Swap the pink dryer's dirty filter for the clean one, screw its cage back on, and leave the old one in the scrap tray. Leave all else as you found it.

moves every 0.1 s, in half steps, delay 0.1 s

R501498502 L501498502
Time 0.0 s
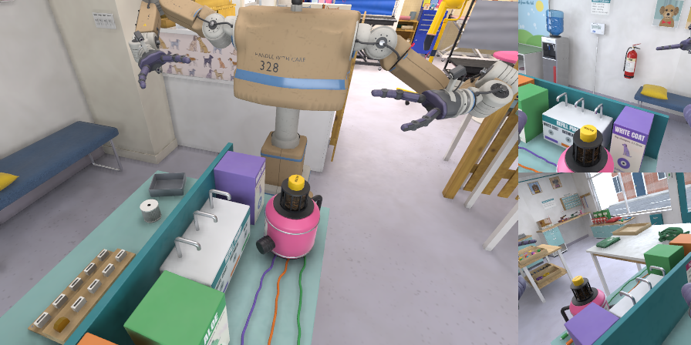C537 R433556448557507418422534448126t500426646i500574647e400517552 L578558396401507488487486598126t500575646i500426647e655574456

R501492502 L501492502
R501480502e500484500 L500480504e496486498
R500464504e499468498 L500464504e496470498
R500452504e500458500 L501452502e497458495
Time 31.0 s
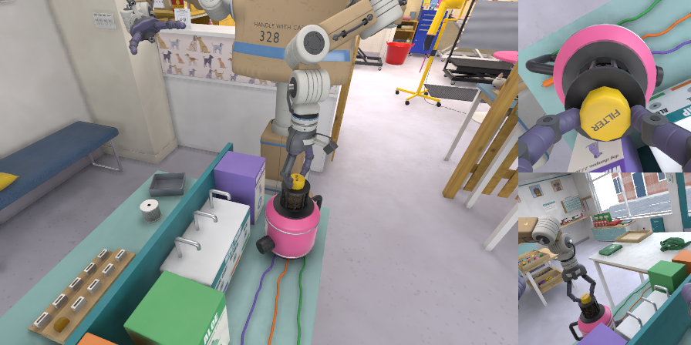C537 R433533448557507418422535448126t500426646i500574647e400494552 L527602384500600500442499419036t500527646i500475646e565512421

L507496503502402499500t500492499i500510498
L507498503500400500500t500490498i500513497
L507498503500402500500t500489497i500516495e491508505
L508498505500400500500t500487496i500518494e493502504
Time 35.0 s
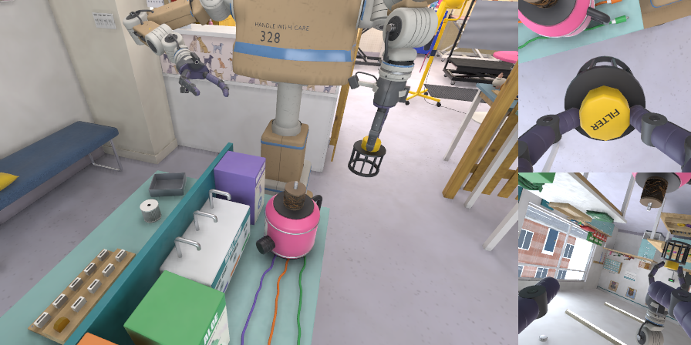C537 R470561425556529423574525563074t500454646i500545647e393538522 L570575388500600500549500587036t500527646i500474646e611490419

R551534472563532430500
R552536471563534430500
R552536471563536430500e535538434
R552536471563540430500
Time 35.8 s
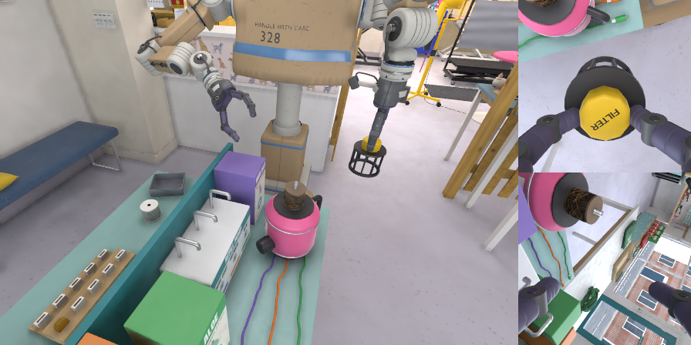C537 R493579410554544428543412479074t500454646i500545647e409557496 L570575387500600500549500587036t500527646i500475646e611490419

R551536472560546433500
R550536470560548433500
R551534472559550434500
R551534472558552437500
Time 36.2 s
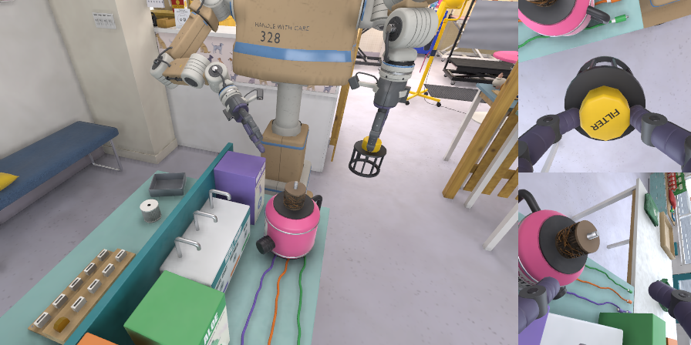C537 R505588403553550431483427434074t500454646i500545647e422566487 L570575387500600500549500587036t500527646i500475646e611490419

R548534471557552440500e573526475
R546532475554550442500
R542528477550546447500
R530522484537536461500
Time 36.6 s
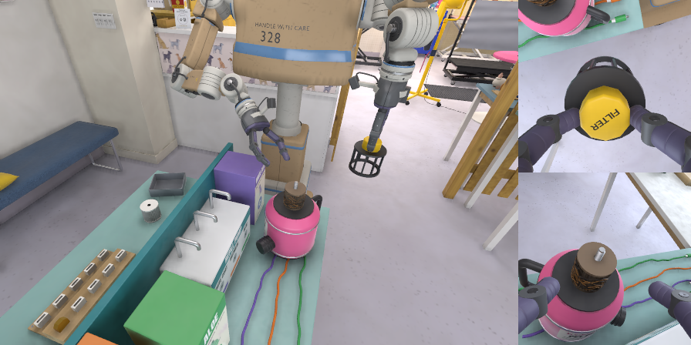C537 R515596397551556434434477429074t500454646i500545647e439573483 L570575387500600500549500587036t500527646i500475646e611490419

R520514490524526474500
R510504497511514487500
hold
hold
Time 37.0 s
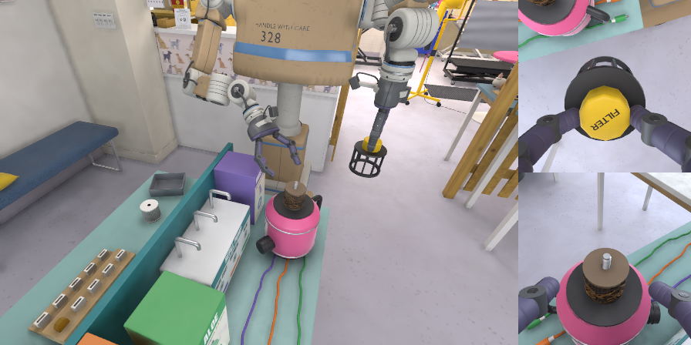C537 R519599394550558435421500439074t500454646i500545647e448575482 L570575387500600500549500587036t500527646i500475646e611490419

R498498504500500500500
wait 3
R498496504 L498496504
R496494505 L495496503
hold
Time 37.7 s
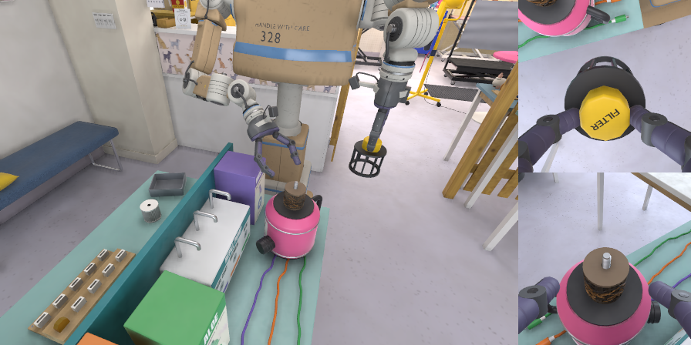C537 R519599394550558435421500439074t500454646i500545647e448575482 L570575387500600500549500587036t500527646i500475646e611490419

hold
L499496505
hold
R503500501t500502500i500497500
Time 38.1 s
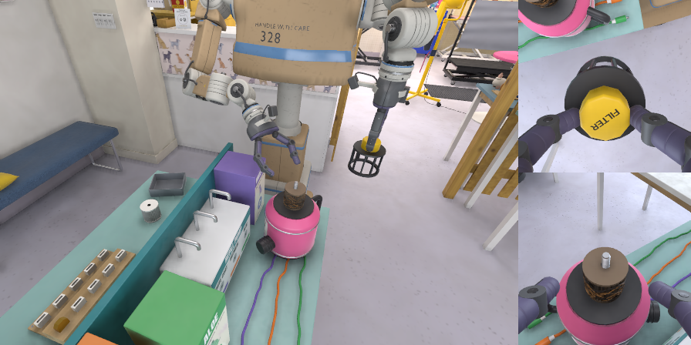C537 R519599395550558435421500439074t500454646i500545647e448576482 L569575387500600500549500587036t500527646i500475646e611490419

R506512494t500506500i500491500 L499496503
R511524487t500501500i500499500
R517534478i500502500
R520538474t500499500i500502500
